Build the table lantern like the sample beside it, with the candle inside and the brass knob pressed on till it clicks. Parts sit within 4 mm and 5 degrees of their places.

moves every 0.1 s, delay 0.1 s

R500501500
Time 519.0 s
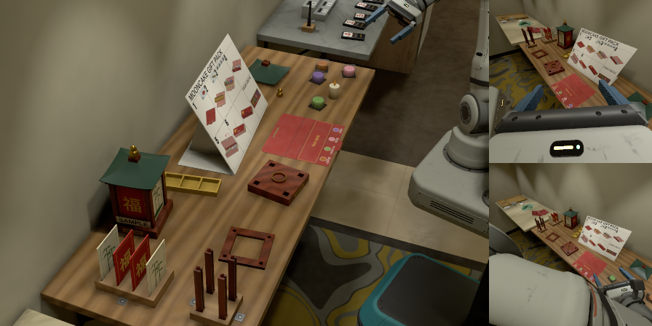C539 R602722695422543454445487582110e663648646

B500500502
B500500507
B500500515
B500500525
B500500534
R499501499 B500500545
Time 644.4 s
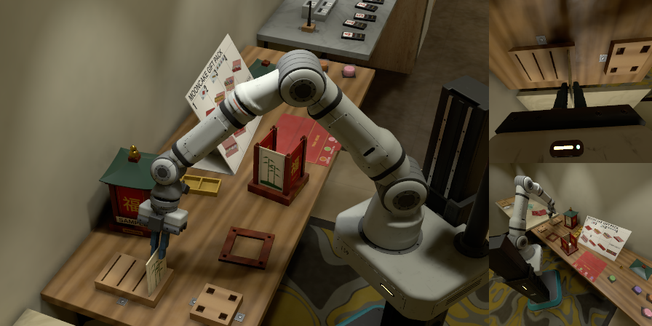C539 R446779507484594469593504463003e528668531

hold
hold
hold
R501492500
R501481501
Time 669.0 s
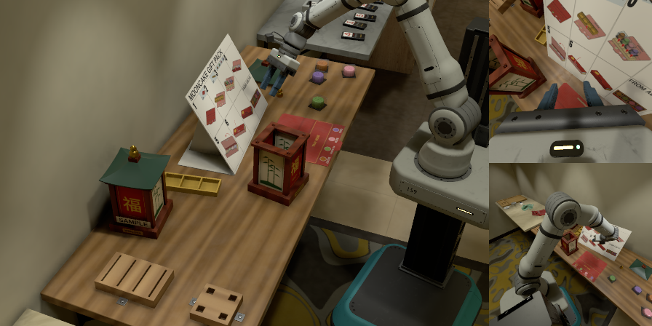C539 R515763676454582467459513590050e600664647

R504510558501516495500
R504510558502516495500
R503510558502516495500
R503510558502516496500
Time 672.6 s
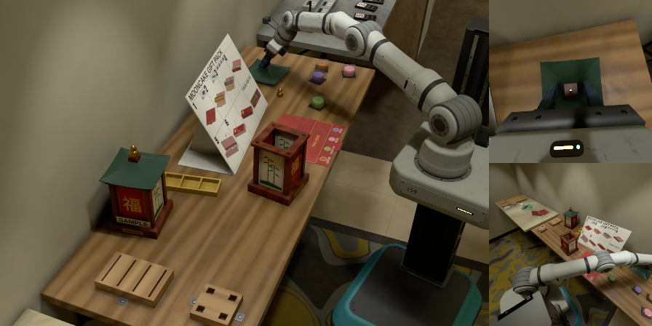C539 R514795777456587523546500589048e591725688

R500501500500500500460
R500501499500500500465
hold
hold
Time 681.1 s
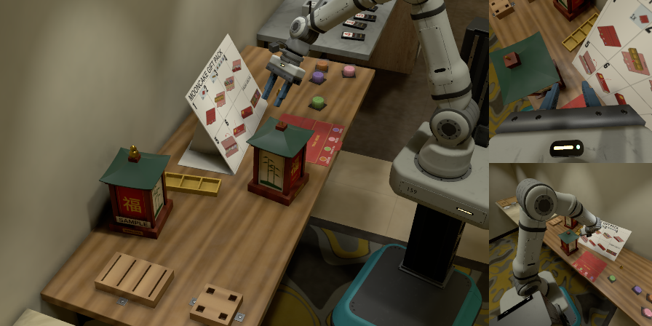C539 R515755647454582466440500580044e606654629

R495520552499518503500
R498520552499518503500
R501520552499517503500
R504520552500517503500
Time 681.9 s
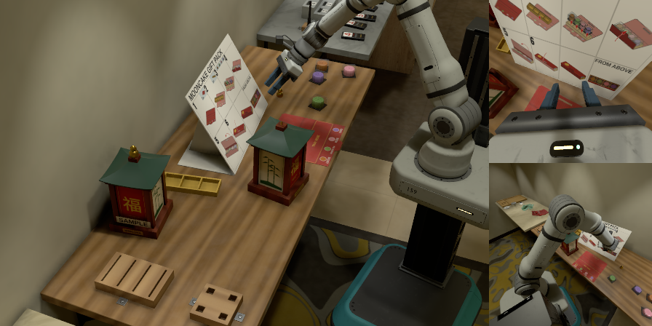C539 R518772693436576492487500599044e602664650

R518519549500518504500
R520519549501518503500
R521519549501518503500
R521521549501518503500
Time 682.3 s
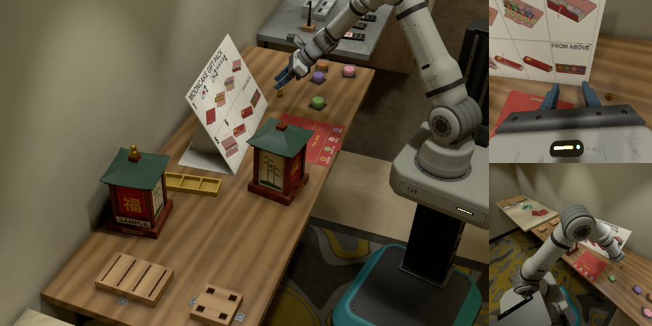C539 R526780714432573509514500599044e604670660

R520523548501517503500
R516526544501515503500
R511528538502512502500
R503526524501507501500
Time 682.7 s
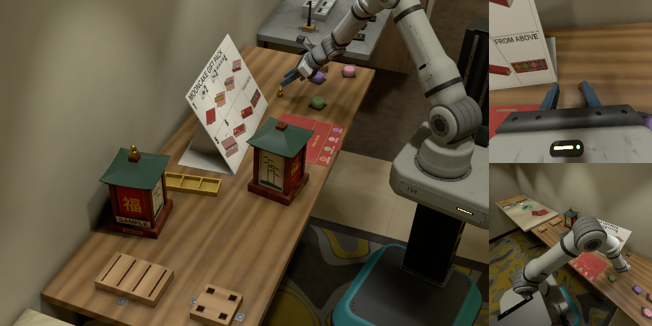C539 R533790733433570525535500594044e604678670

R497521511
R496512503
hold
hold
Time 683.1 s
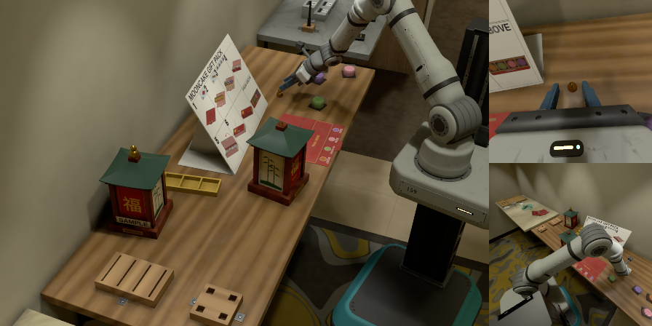C539 R532795736433570526537500593044e602683673

hold
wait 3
R497509502
R495517504
R493521505
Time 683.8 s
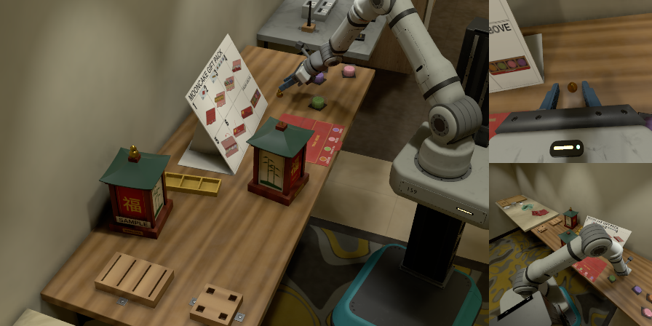C539 R531796736433570526537500593044e602684674

R492520504
R493518503
R494516502
R497509501
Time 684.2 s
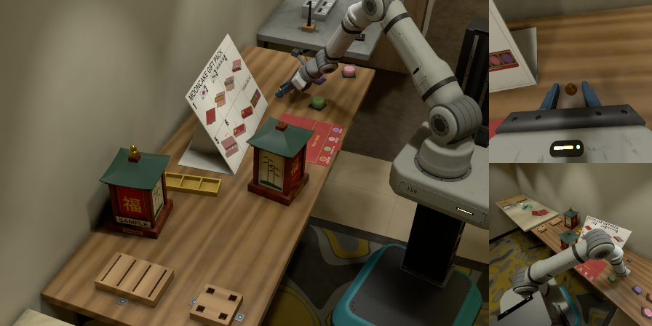C539 R528805738433570526537500593044e598692678

R499504500
hold
hold
R499503500500500500460
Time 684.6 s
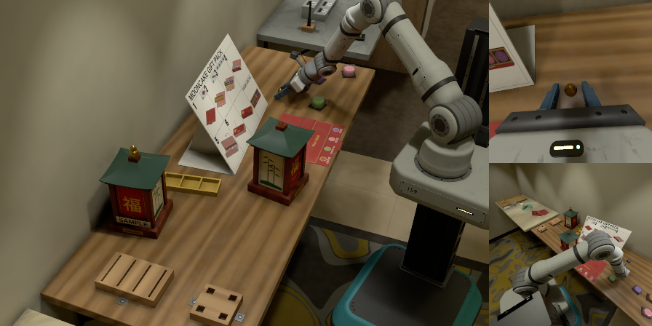C539 R528806739433570526537500593044e598692678

R499503500500500500460
R499503500500500500460
R499503499500500500467
hold
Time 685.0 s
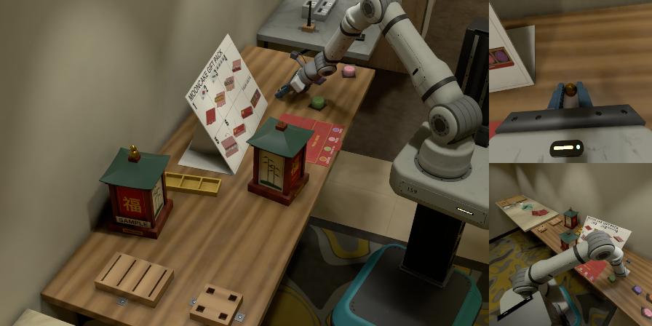C539 R528806739433569527537500593024e598692678

hold
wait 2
R498492497
R496480492
R492470479500497500500
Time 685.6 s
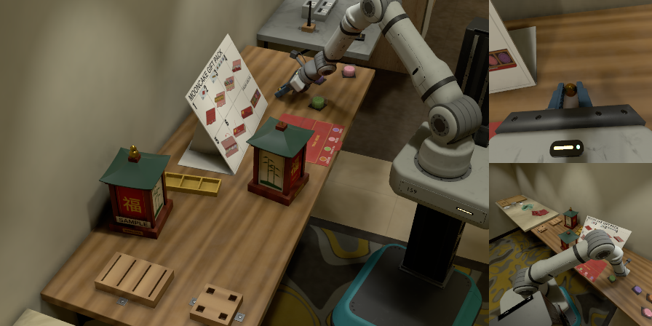C539 R527804738433569527537500593024e598691677

R488468465500494500500
R483470457500493500500
R482473453500493500500
R482475451500492500500
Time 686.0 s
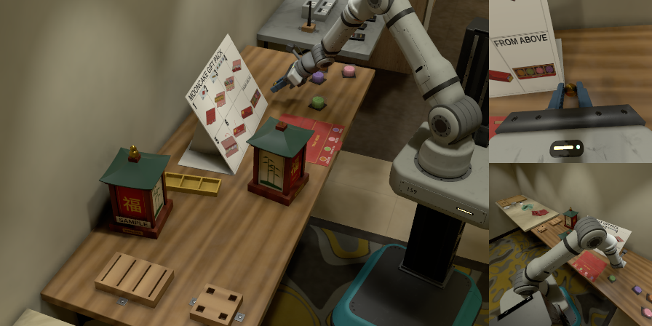C539 R521789720431569521528500596024e598677664

R482476451500492500500
R482477450499492500500
R483477450499492500500
R486477449500492500500
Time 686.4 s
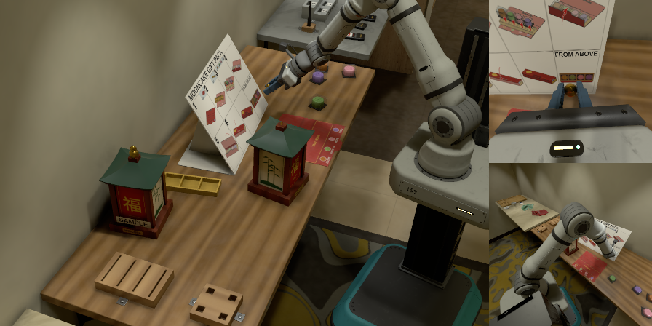C539 R514779699429570512517500599024e598667651

R488476449500492500500
R490476448500492500500
R493476448500492500500
R497477448499492500500
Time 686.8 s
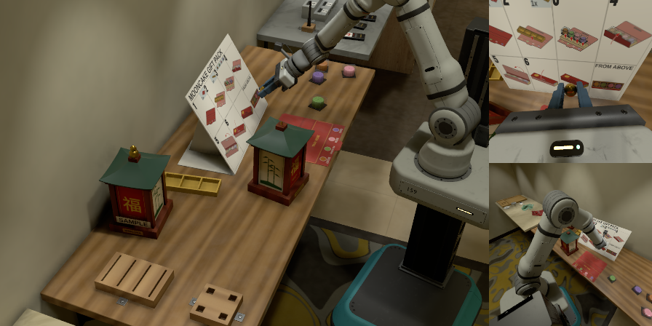C539 R510768676428570505506499600024e601659638

R499477448499492500500
R502476448500492500500
R504476448500492500500
R507477448499492500500
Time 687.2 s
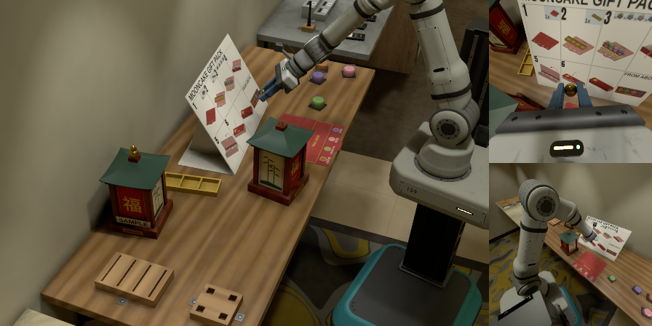C539 R511757654428570496494499600024e610651625

R509478448499492500500
R511477449500492500500
R513477449500492500500
R513479449499492500500
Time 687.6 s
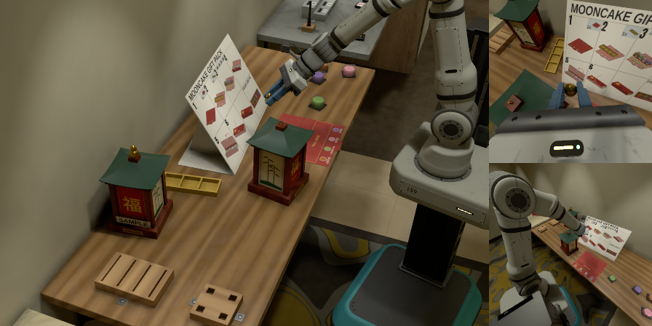C539 R516746632429570488483499599024e623646614

R513481449499493500500
R512486451500494500500
R511493457500495500500
R507505472
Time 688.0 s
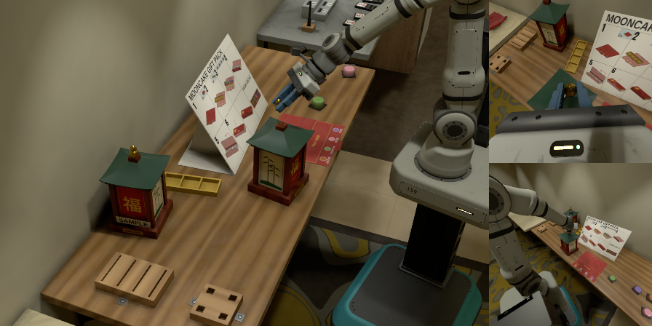C539 R521740611430570482474500597024e634644608

R502514487500498500500
R500513497
R500506500
hold
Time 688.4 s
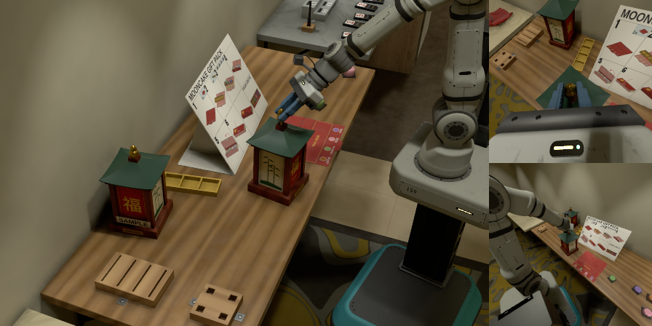C539 R522743608431570481473500596024e632644608

hold
hold
hold
hold
R501504500
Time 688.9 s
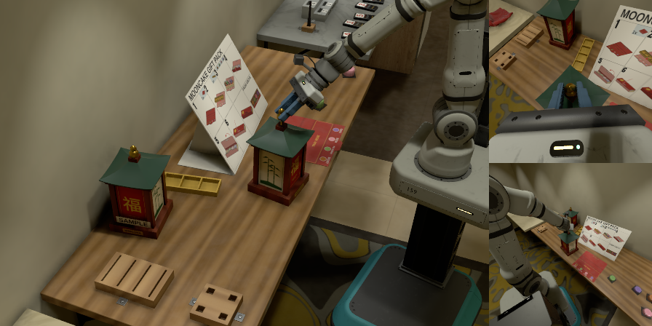C539 R522743608431570481473500596024e632644608

R501506500499501501500
R501507500
R501508500
R501511500
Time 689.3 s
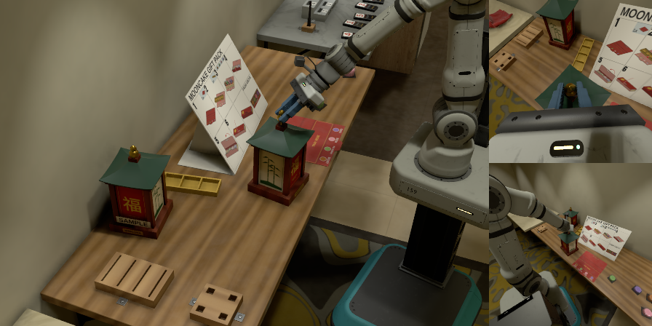C539 R523745608430569481474500596024e631644608

R500513500
R500510500
hold
hold
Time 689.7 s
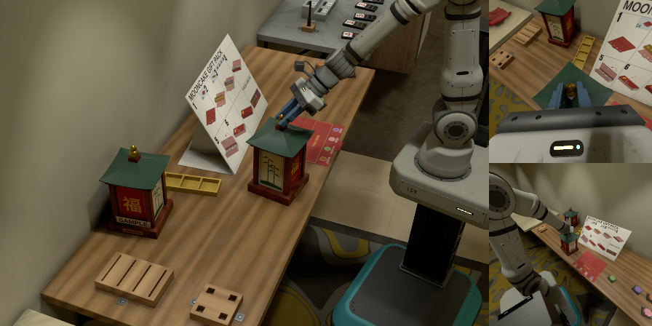C539 R523748608430569481474500596024e629644608

hold
hold
hold
R500502499
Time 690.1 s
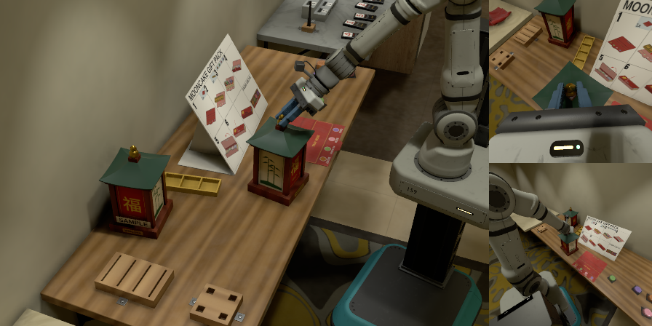C539 R523748608430569481474500596024e629644608

R500503499
hold
hold
R500503499500500500511
hold
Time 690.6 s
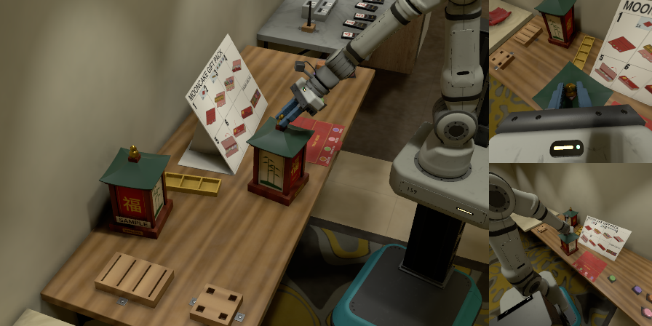C539 R523748608430569481474500596024e629644608

hold
hold
hold
hold
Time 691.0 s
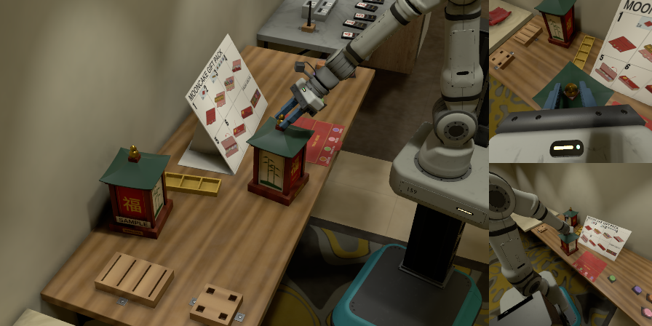C539 R523749608430569481474500596035e629644608

R500502499501499495500
R501502499502499491500
R501502500503500489500
R501502501503501488500
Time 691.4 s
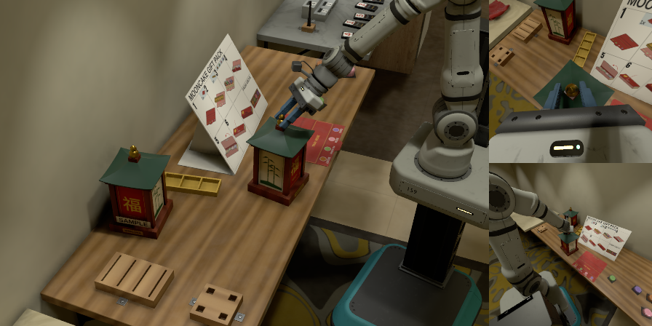C539 R523748607436575482473500596035e629644608

R501502501504500487500
R501502502504500486500
R502502502504501484500
R503501502505501483500
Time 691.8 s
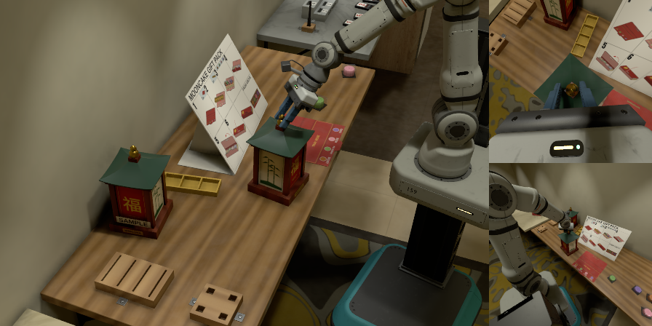C539 R523748607452586486473500596035e625645608

R502500502505500482500
R502500502505500482500
R502499502505500482500
R502498501505500482500
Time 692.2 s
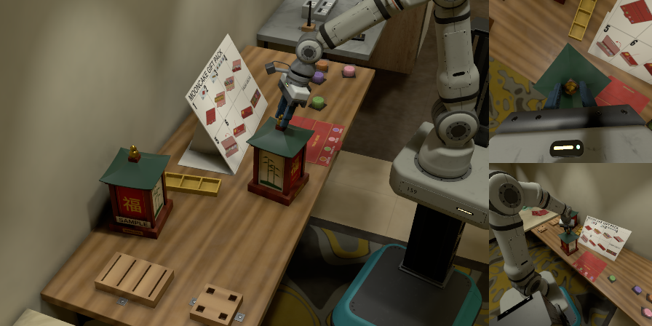C539 R524748608473596492473500596035e619646607

R501498501505500482500
R500499500504500485500
R500500500502500491500
hold
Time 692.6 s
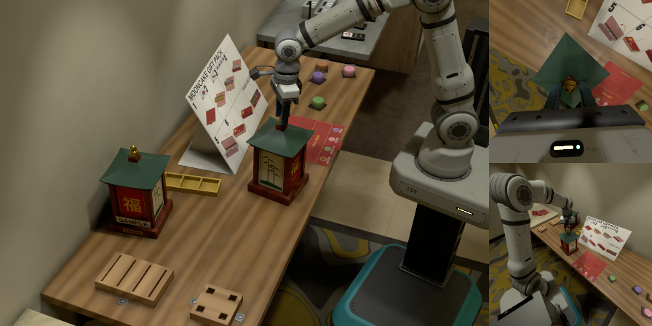C539 R524747608499600500473500596035e608650607

hold
hold
R500501500500500500465
hold
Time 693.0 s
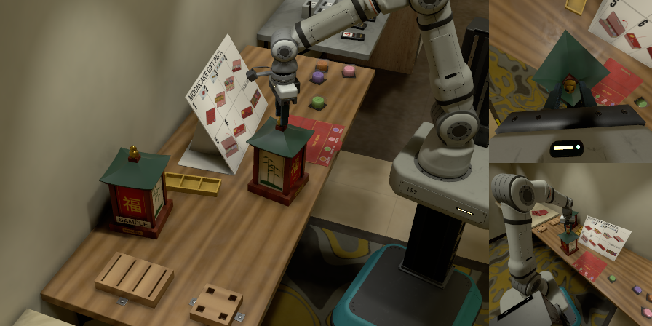C539 R524747608500600500473500596035e608650607

hold
hold
hold
hold
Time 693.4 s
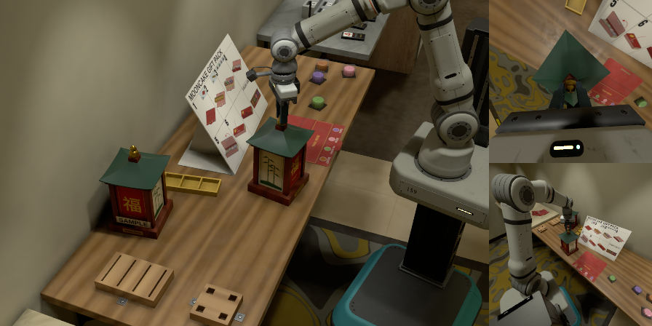C539 R524747608500600500473500596022e608650607

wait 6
R500504500
R500507500
R501510500
R500513500
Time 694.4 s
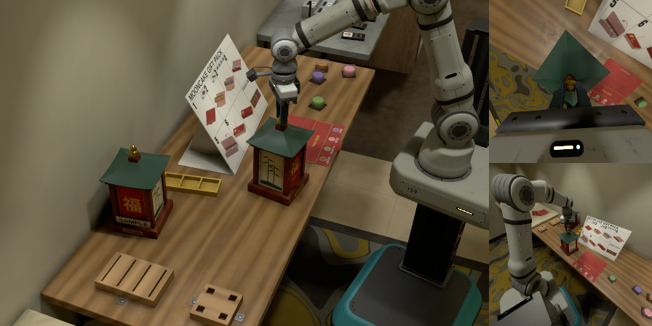C539 R524747608500600500473500596022e608650607

R500516500
R500517500
R500518500
R500519500
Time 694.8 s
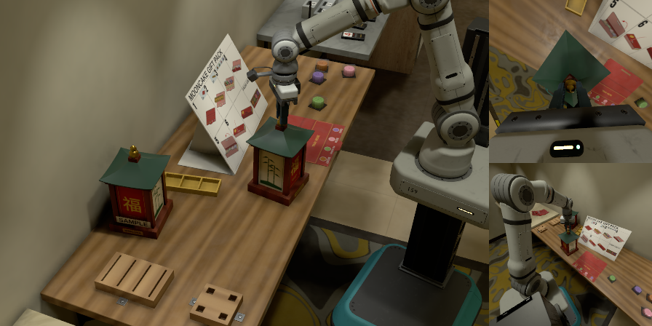C539 R524747608499600500473500596022e607650607

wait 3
R500515500
R500512500
R500508500
R501505500
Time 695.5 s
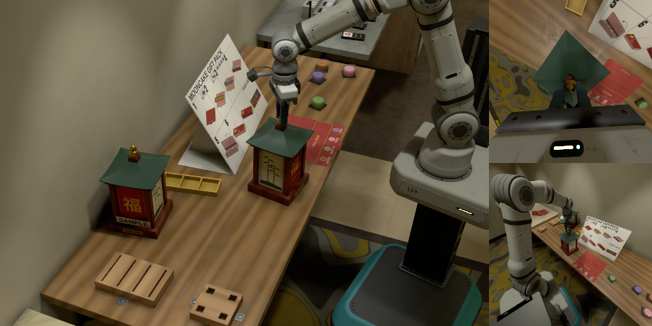C539 R524747608499600500473500596022e608650607

R500504500
hold
hold
R500506500500500500510
R500507500500500500508
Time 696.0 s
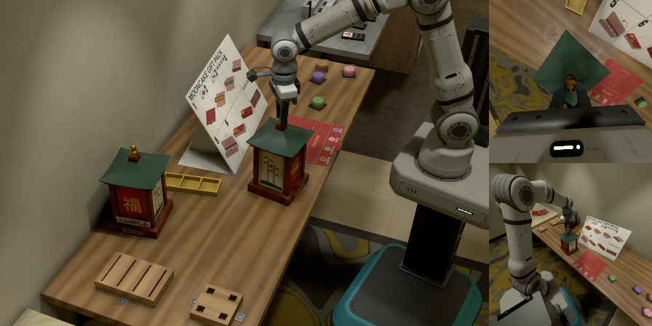C539 R524747608500600500473500596022e608650607

R500508500
R500505500
hold
hold
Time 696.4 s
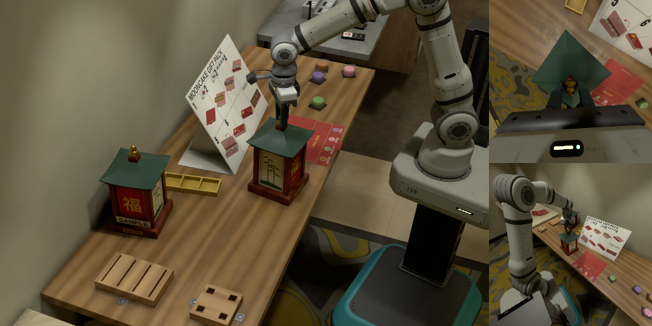C539 R524749608500600500473500596030e607651607

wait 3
R500501501500500500470
hold
R500501500
hold
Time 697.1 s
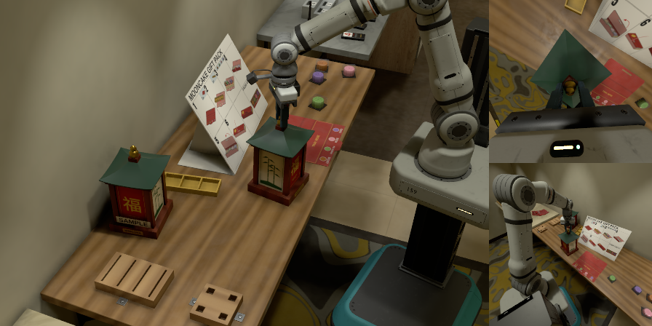C539 R524749608500600500473500596024e607650607

hold
hold
hold
hold
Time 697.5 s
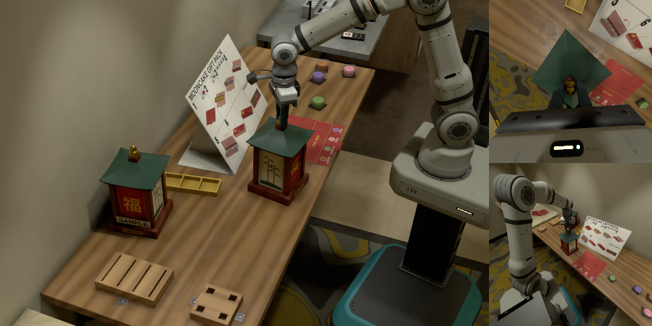C539 R524749608500600500473500596024e607650607

hold
R500499500
R500498500
R500497500
R500497500
hold
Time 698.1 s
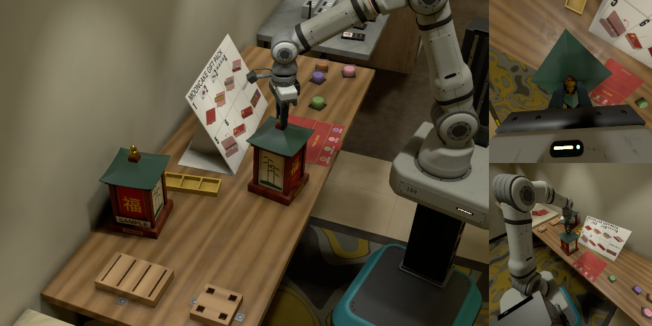C539 R524748608500600500473500596024e608650607

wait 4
R500502500
R500504500
R500504500
R500504500
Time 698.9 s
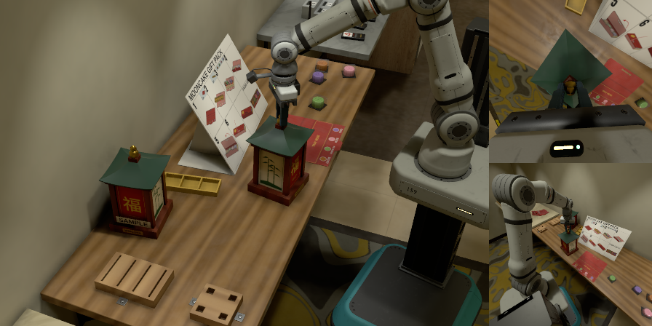C539 R524749608500600500473500596024e607650607

hold
hold
R501502500500500500512
hold
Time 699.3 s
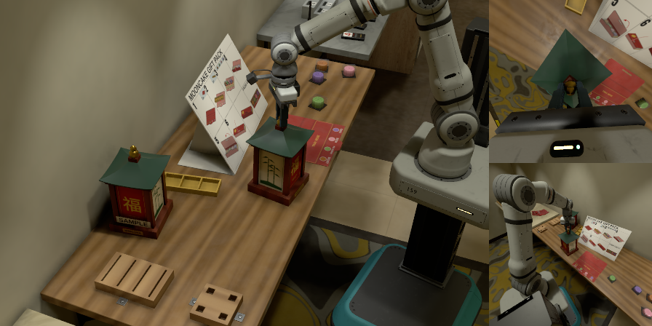C539 R524749608500600500473500596024e607650607

hold
hold
R500501500
hold
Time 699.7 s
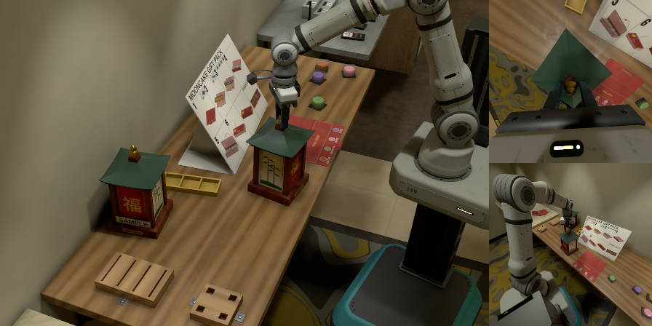C539 R524749608500600500473500596036e607650607

hold
R500489500
R499477502500500502500
R500470507500500510500
R502471512500500516500
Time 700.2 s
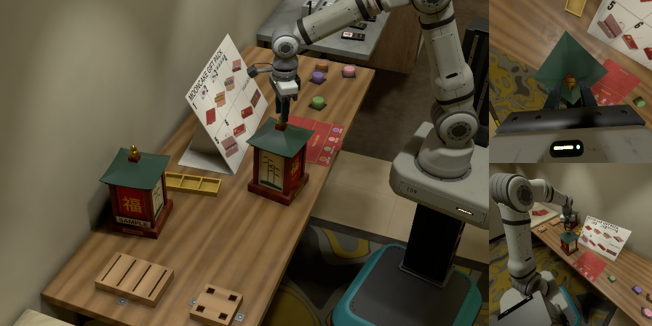C539 R524741609494600500473498596036e613648607

R505473519500500519500
R505477523501500520500
R506481527501500520500
R508484528501500519500
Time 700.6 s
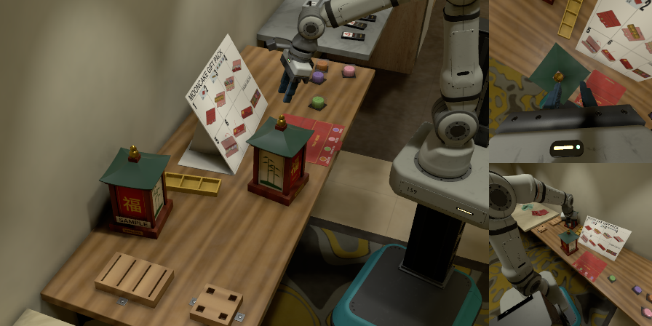C539 R526730619465594500475491596036e632644607

R508486530501500519500
R508487530501500519500
R509489529501500517500
R509491526501501514500
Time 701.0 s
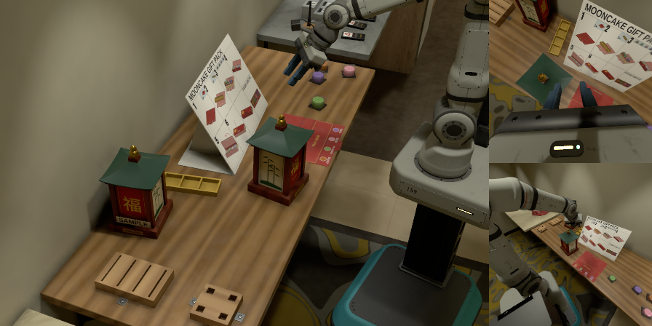C539 R530724632441581501479484596036e646643605

R505495517501500508500
hold
R499501500500500500500
hold
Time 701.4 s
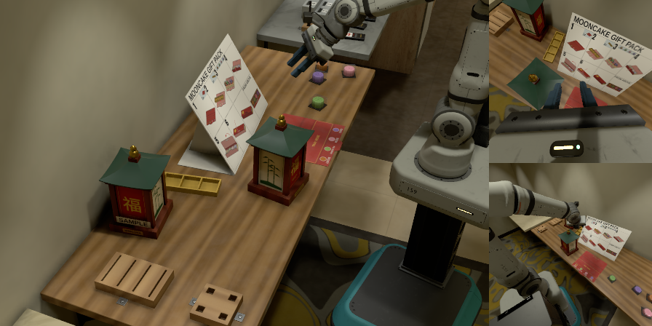C539 R531722636436577501480481596036e648643604

hold
hold
hold
hold
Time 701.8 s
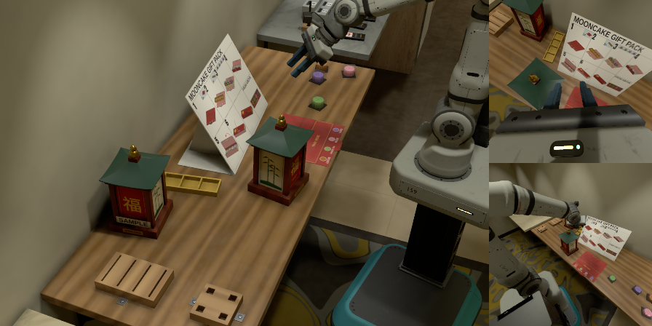C539 R531722636436577502480482596036e648643604

hold
hold
hold
hold
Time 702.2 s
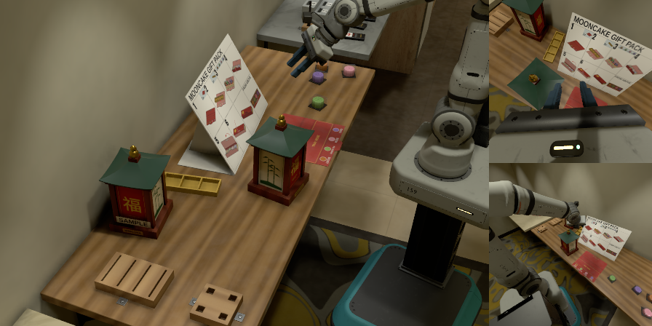C539 R531722636436577502480482596036e648643604

done
